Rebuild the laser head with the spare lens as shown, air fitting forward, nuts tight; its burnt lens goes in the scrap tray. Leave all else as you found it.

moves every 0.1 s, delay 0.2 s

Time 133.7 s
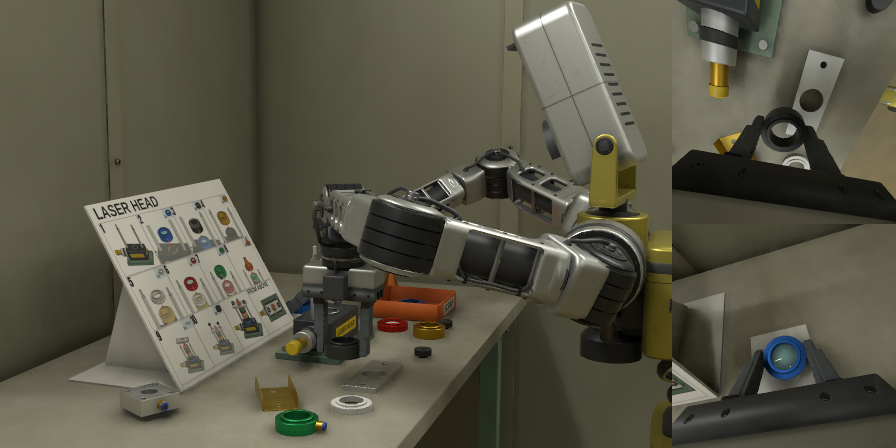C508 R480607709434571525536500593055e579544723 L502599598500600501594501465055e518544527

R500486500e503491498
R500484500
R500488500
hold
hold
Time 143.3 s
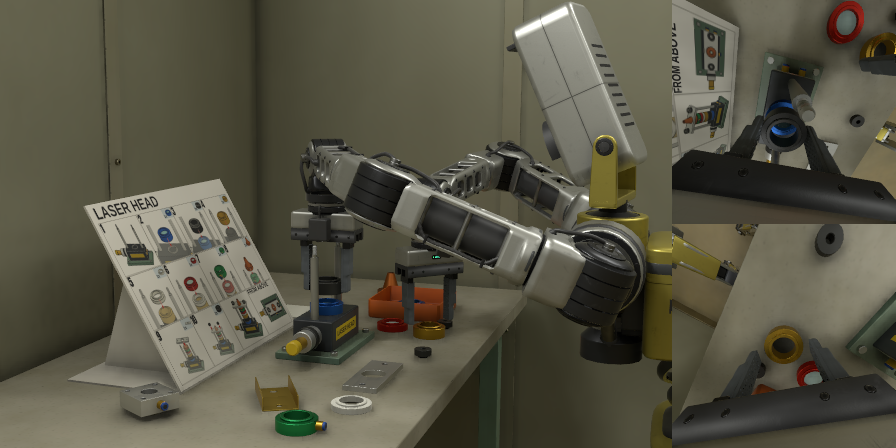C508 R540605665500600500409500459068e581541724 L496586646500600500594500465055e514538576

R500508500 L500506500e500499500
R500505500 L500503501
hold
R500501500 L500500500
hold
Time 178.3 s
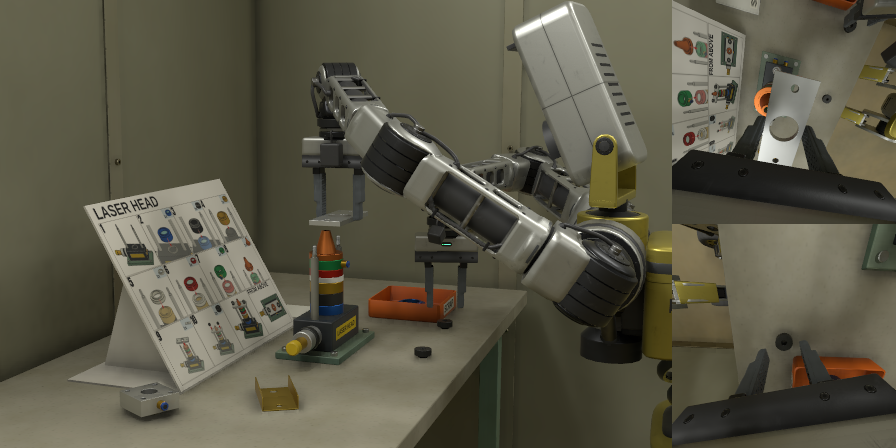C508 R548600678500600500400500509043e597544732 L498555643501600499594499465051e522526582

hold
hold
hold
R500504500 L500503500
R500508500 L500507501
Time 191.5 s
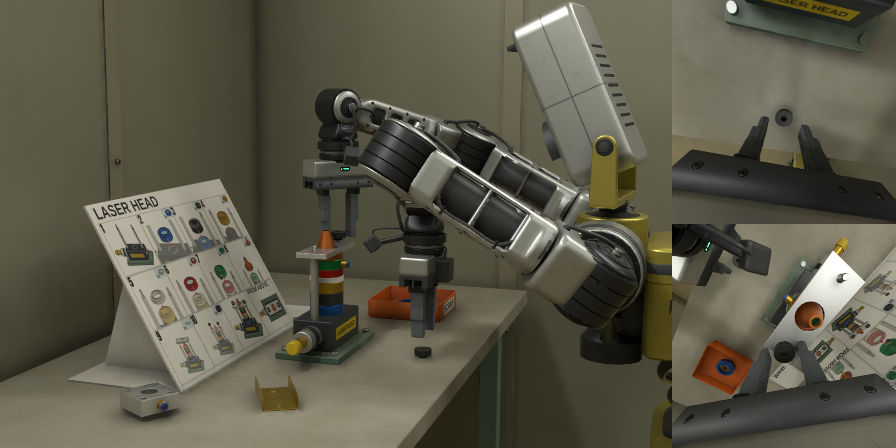C508 R500565659500600500423500436037e559532694 L534601632500600500539500592042e519525564

R500500500500445500500
R500499500500449500500
R500500500500468500500
R500500500500488500500
hold
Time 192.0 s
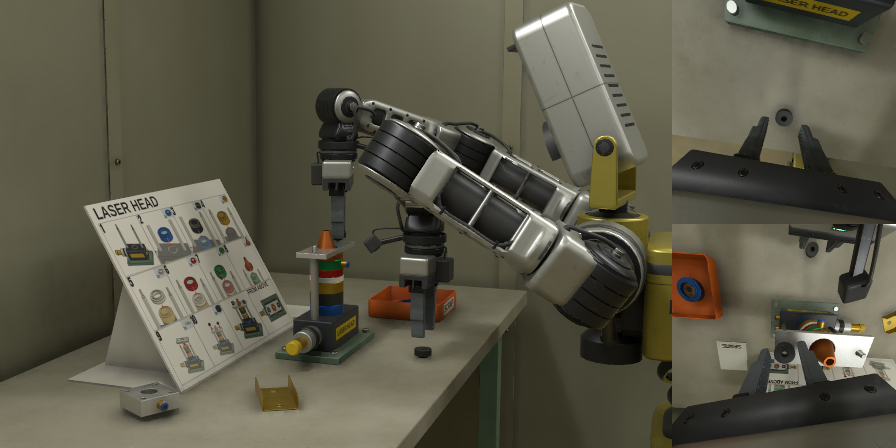C508 R500565659500600500509500400037e559533694 L534601632500600500539500592042e519525564

hold
R500500500500501500463
R500500500500504499500
R500500500500523499500e502494498
R500500501500543500500
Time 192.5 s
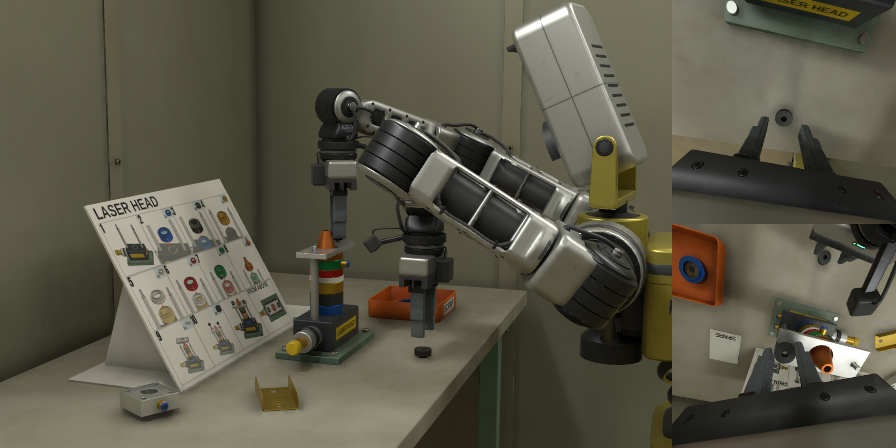C508 R500565659500600500511500401026e559533694 L534601632500600500539500592042e519525564

R500500501501553500500
R500500501501556500500
R500500501500556500500
R500500501500555500500
R500500501501555500500
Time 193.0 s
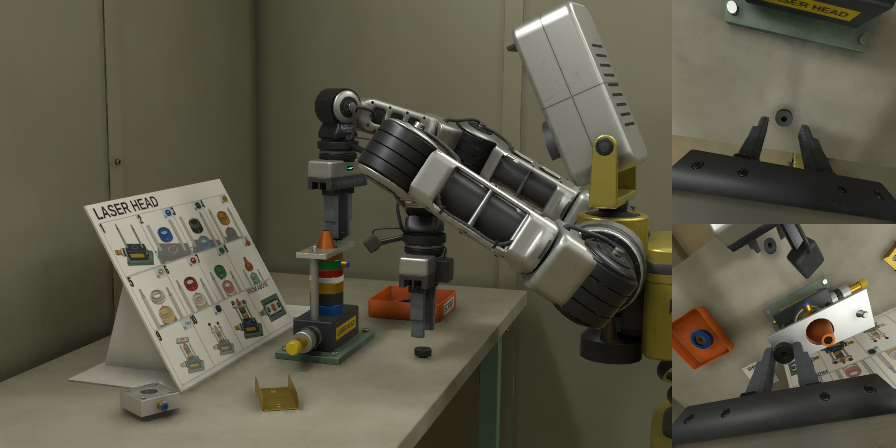C508 R500565658500600500427500431026e560530693 L534601632500600500539500592042e519525564

R500500501500555500500e504491497
R500500501500555500500
R500500501501555499500
R500500501500555499500
R500500501500555500500
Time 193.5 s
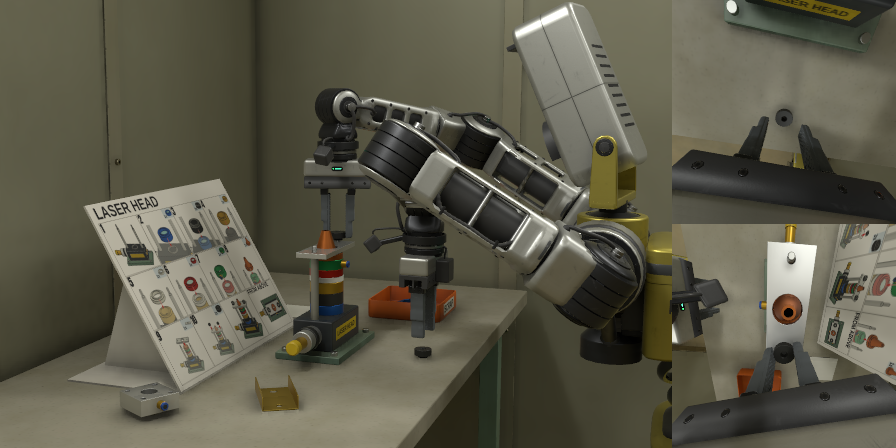C508 R500565658500600500404500526026e562526692 L534601632500600500539500592042e519525564

R500500501500555500500e504491496
R500500501500555499500
R500500501500555499500
R500500501500555499500
R500500501500555500500e505490494
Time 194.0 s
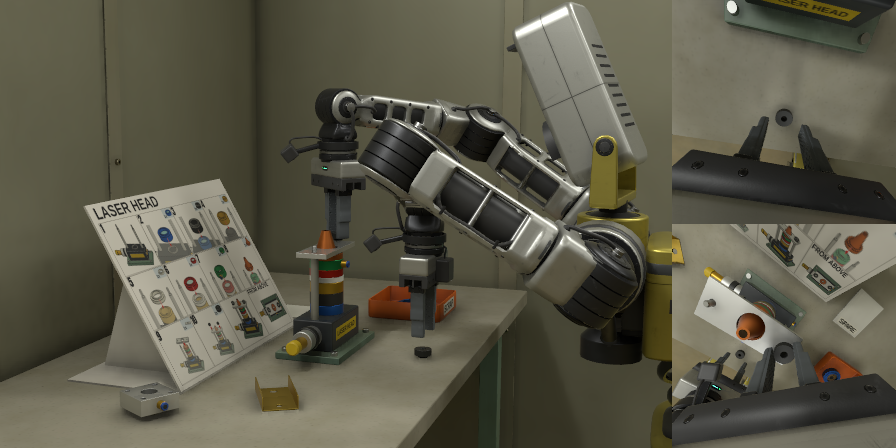C508 R500565658500600500472500596026e564522690 L534601632500600500539500592042e519525564

R500500501500555500500
R500501501500555499500
R500501501500555500500
R500501501500555500500
R500501500500554499500
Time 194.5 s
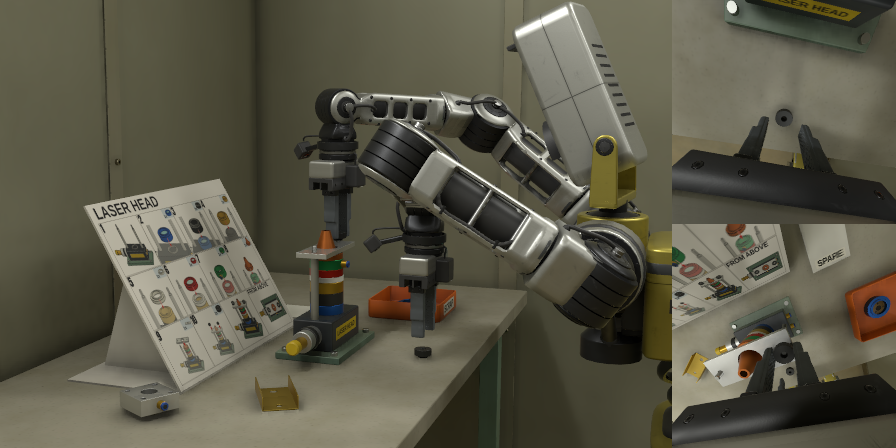C508 R500565659499600500568501573026e566518687 L534601632500600500539500592042e519525564

R500501500500554499500e504491489 L500500500
R500501500500555500500e503494493
R500501500501555500500e501498497
R500501500500551499500e499501500
R500500500500532499500
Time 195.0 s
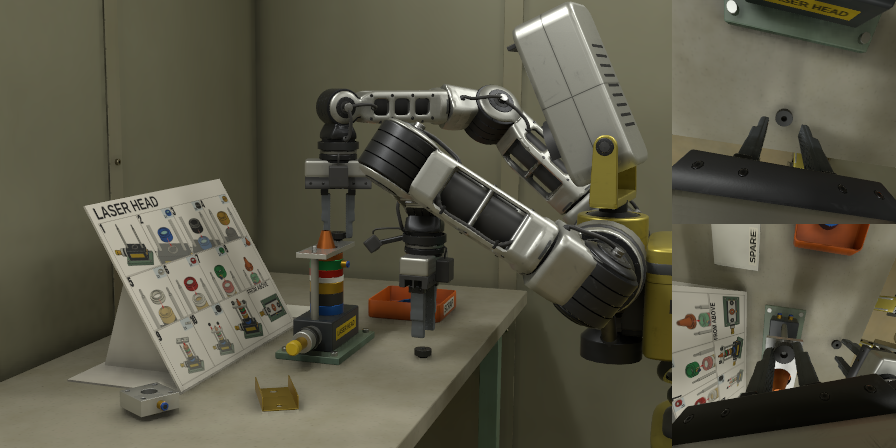C508 R500566659499600500600501490026e568515684 L534601632500600500539500592042e519525564

R500500500500512500500
hold
hold
R500500500500500500511
hold
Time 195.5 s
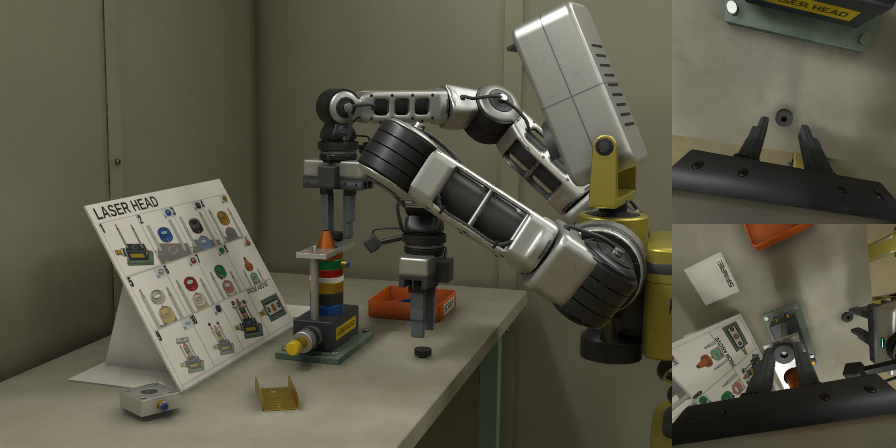C508 R500566659500600500588500453026e568515684 L534601632500600500539500592042e519525564

hold
hold
R500500500500496500500
R500500500500477500500
R500500500500457500500
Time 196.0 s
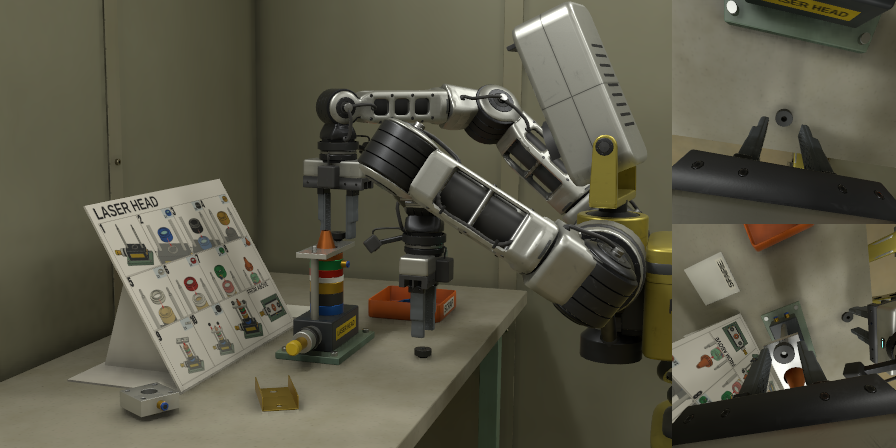C508 R500566659500600500589500455037e568515684 L534601632500600500539500592042e519525564

R500500500500447500500
R500501500500445500500
R500500500500445500500
R500500500500445500500
R499500500500446500500
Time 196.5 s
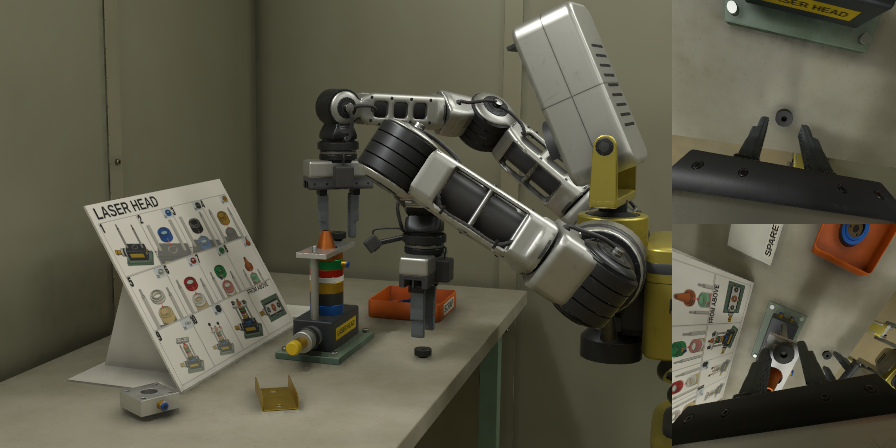C508 R500566659500600500594500535037e566518687 L534601632500600500539500592042e519525564

R500500500500446500500
R500500500500445500500
R500500500500445500500
R500501500500445500500e498505503
R500500500500445500500
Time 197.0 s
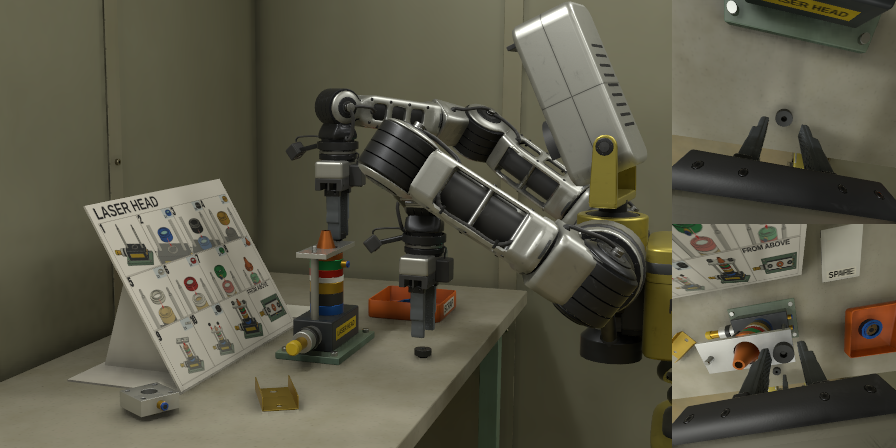C508 R500566659500600500519500598037e563523691 L534601632500600500539500592042e519525564

R500500499500446500500
R500501500500446500500
R500500500500445500500
R500500500499445500500
R500500500499445500500
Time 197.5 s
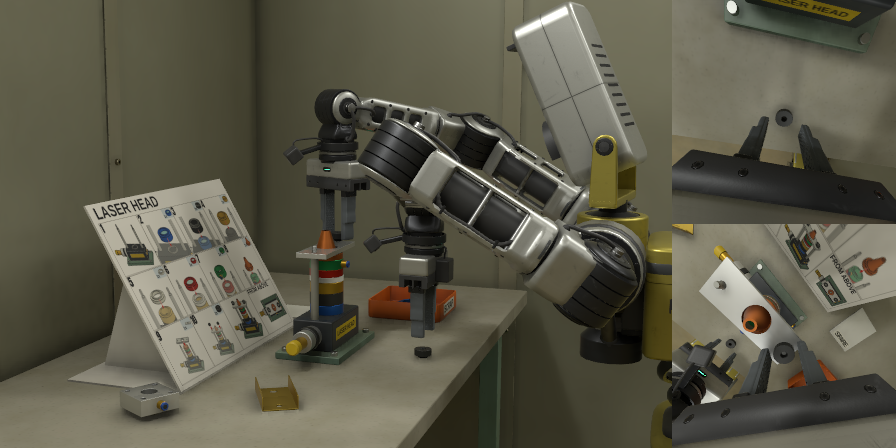C508 R500566659500600500420500559037e561528693 L534601632500600500539500592042e519525564

R500500500500445500500e498504501
R500500500500446500500
R500500499500446500500
R500501500500445500500
R500500500500445500500
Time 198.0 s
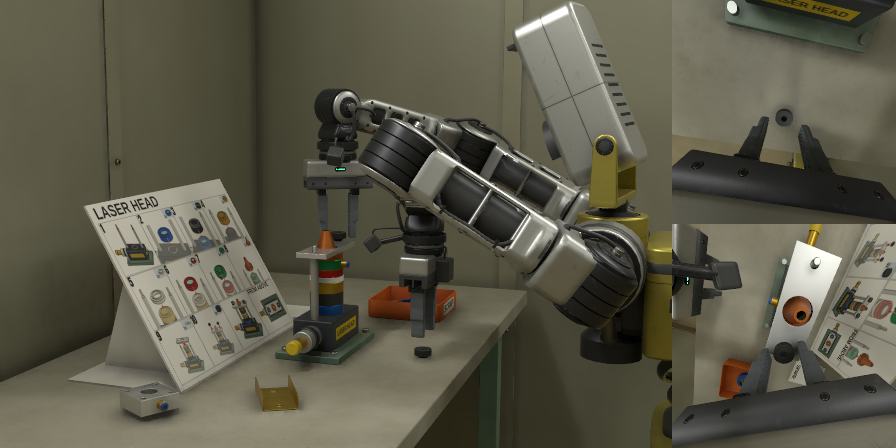C508 R500566658500600500407500463037e560531694 L534601632500600500539500592042e519525564

R500500500500445500500
R500500500500445500500e501497499
R500500500500445500500
R500499500500449500500
R500500500500468500500
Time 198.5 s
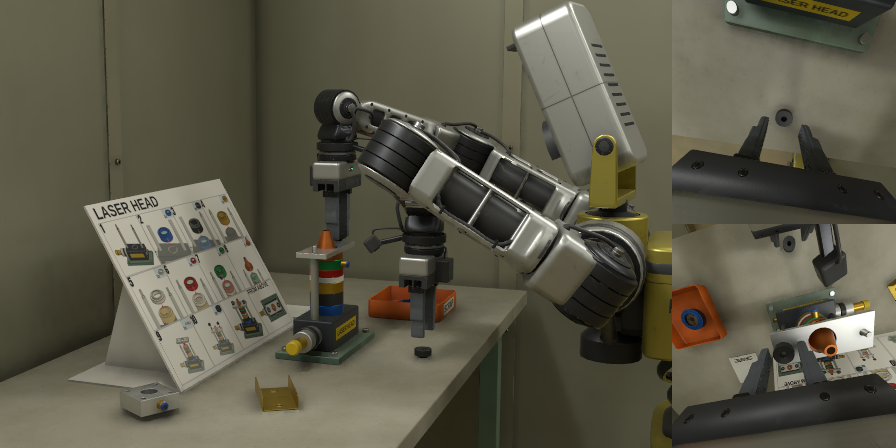C508 R500566659500600500474500403037e559532694 L534601632500600500539500592042e519525564

hold
hold
R500501500500500500500
hold
R500500500500500500463
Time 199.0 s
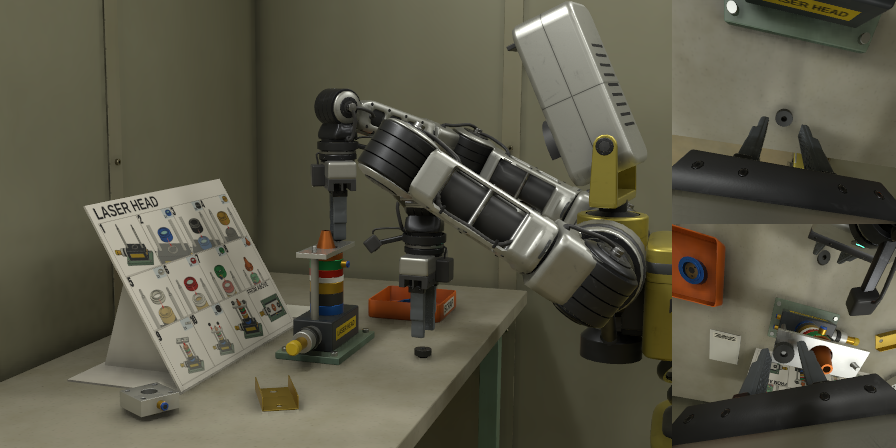C508 R500566658500600500512500401037e559533694 L534601632500600500539500592042e519525564

hold
R500500499500504500500
R500500499500523500500e503495499
R500500499500543500500
R500500500500553500500
